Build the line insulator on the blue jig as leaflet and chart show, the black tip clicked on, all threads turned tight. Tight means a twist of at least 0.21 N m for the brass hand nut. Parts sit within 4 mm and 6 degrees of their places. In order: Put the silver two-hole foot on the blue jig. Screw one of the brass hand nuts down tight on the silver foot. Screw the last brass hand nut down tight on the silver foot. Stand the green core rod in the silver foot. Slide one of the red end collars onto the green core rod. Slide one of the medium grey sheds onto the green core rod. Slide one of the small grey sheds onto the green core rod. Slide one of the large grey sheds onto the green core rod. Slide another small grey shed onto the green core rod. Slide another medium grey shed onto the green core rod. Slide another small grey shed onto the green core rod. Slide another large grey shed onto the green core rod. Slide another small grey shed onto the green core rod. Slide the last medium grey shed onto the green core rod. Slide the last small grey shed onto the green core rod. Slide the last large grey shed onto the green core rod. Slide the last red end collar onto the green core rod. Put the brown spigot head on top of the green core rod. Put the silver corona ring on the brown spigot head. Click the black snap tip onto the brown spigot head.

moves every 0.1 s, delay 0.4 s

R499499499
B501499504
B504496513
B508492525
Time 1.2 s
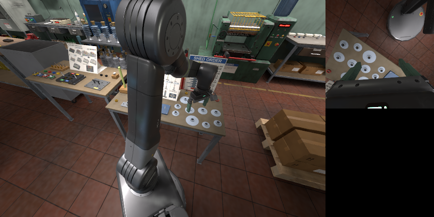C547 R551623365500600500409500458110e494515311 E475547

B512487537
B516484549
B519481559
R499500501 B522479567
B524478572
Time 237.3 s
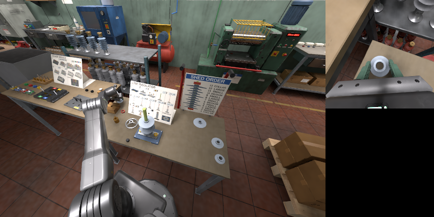C545 R386689471492584554599499515052e408605355 E438545

hold
hold
R500499498500500500494
hold
R500499498500500500490
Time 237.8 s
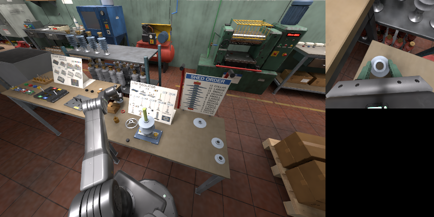C545 R386689471492584554599499515037e408606355 E438545

hold
hold
hold
R500493499
R501485498500500501500
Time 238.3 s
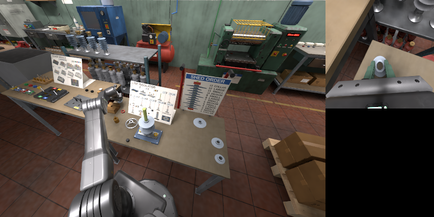C545 R386689471492584554599499515026e407605355 E438545

R503471496500501501500
R506462492500503500500
R513455483501505500500
R521453473501507500500
R528454465501509500500
R532459461501510500500
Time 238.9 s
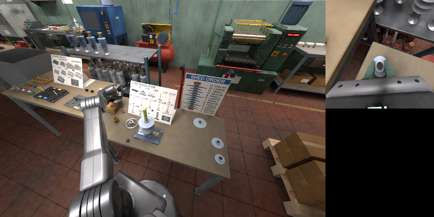C545 R386684470492584554599500515026e408600355 E438545

R534464459501510500500
R534465459500510500500
R535466459500510500500
R535466458500511499500
R535466458500511499500
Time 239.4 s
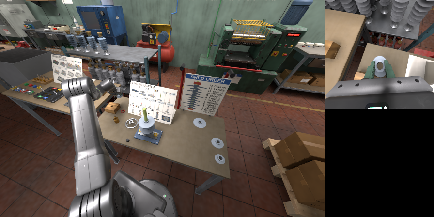C545 R397660456499583556600500501025e413566345 E438545

R535466458500511500500
R535466459500512500500
R535465459499512500500
R535465459499512500500
R536464459499512500500
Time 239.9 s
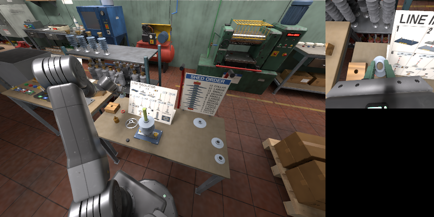C545 R415642435510582556599500483026e422541328 E438545

R536465459499512500500
R536466459499512500500
R536467459498512500500
R537469458498512500500
R538473456499512500500
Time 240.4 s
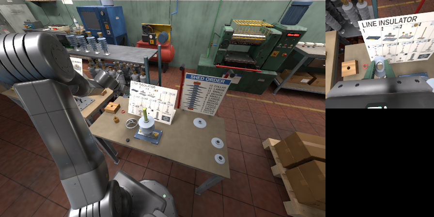C545 R434624413521582553593501463026e432524307 E438545

R538477455499512500500
R539486454499511500500
R538495455499510500500
R531507463499509499500
R523515473499507499500
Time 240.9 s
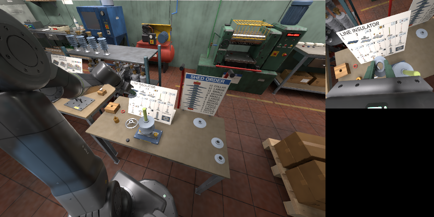C545 R453607391530583546583501444026e441513284 E438545

R513517485500504499500
R505514493500502500500
R501509498
R500505499500501500500
hold
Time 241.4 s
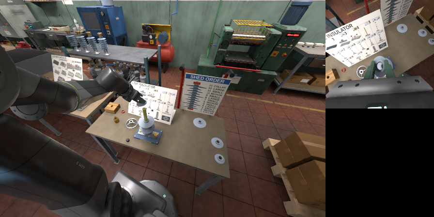C545 R471607370537584539572500431026e446510270 E438545

hold
hold
hold
hold
hold
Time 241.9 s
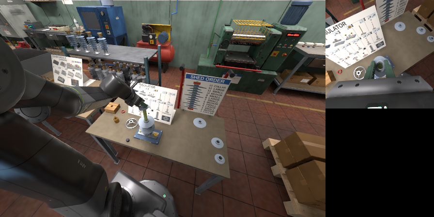C545 R472612369539584538570500429026e446510271 E438545

R500503500
R500506500
R500508500
R500507500
R500505500
R499503499
R499503499
R499503499
R500504499
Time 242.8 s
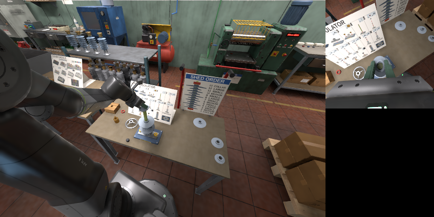C545 R473615369539584538570500429026e446511274 E438545

R500506499500500500497
R500509499
R500512499
R500509501
R500504500
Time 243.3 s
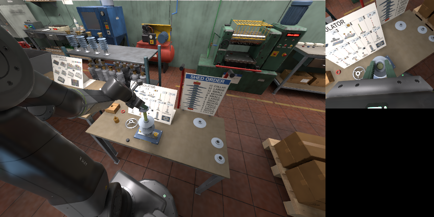C545 R472616369539584539571500429029e446511274 E438545

R499501499
R499500499500500500500
hold
hold
hold
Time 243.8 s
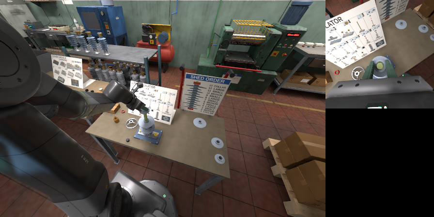C545 R472619369539584539571500429032e446511277 E438545

R500505499
R500512499
R500523500
R499533500
R499536500
R500533499
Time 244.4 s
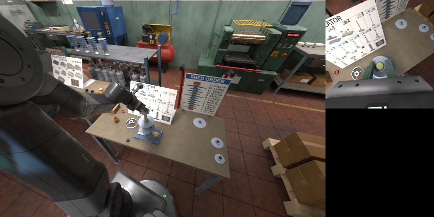C545 R472621369539584538570500429032e446512278 E438545

R500525499
R499516499
R499509498
R500504499500500500520
R500501499
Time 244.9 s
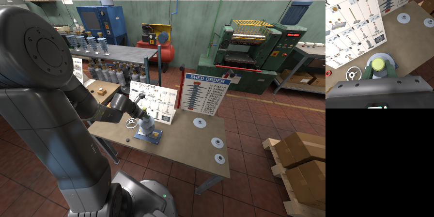C545 R473637369539584538570500429032e446515292 E438545

hold
hold
hold
hold
hold
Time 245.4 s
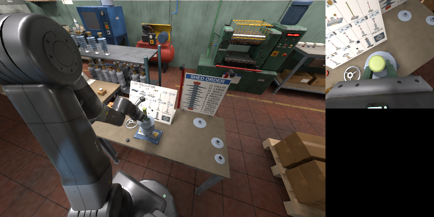C545 R472642369539584538570500429045e447517297 E438545

hold
R496497495
R491495490
R484491481
R482488474500501500500
R493488467500503500500
R510491464501506500500
R531497464501509499500
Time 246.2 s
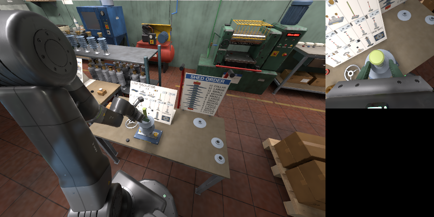C545 R470641366539584538570500429052e446516294 E438545

R547502468501512498500
R557506476501515497500
R560509484502516497500
R562512490502517496500
R562512495502517496500
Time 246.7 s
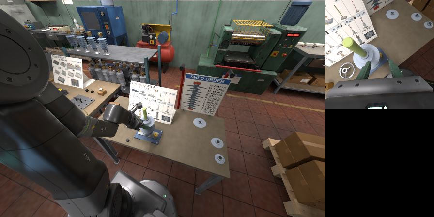C545 R473636351542583536564500424052e446512280 E438545

R562513500501517496500
R562513503501518495500
R562514505501518495500
R562514506501518496500
R562513507501518496500
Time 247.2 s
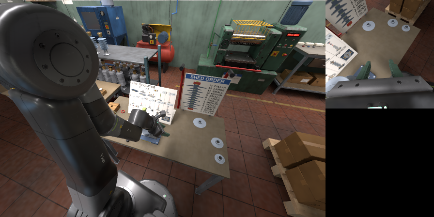C545 R508642342557579523537500407052e459515288 E438545

R561513508500517496500
R561514508500517496500
R561515507500517497500
R561515506500517497500
R560516506500516497500
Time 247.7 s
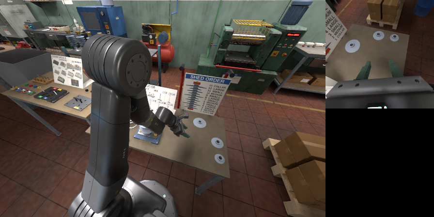C545 R538649345565575505508500400052e477525305 E438545

R560517505500516498500
R559519504499516498500
R557524503499515498500
R552528501500514499500
R541529500500512499500
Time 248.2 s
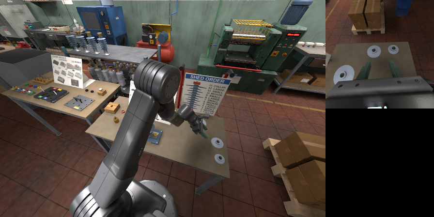C545 R574658348567572482474500404052e495542317 E438545

R528528500500509499500
R515523500500506499500
R506516500500504499500
R501509500
R499505501
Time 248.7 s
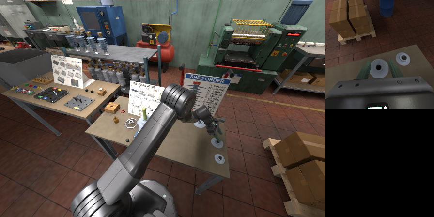C545 R600670348561571465451500413052e512566326 E438545

hold
R499500500
hold
hold
hold
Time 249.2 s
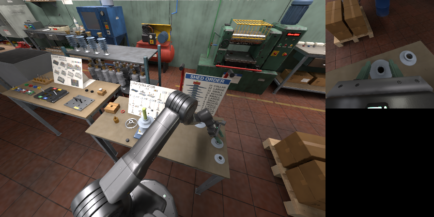C545 R604679348559571461445500416052e517576328 E438545

hold
R498499500
R498499501
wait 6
R498503499
R497508499
R497514499
R497518499
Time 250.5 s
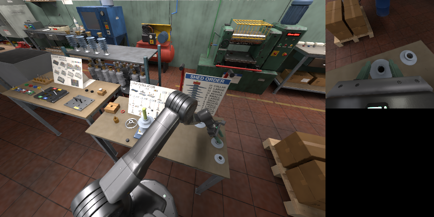C545 R604679349559571461445500416052e517576329 E438545

R498516499
R499510500
R499505500
R499502500
hold
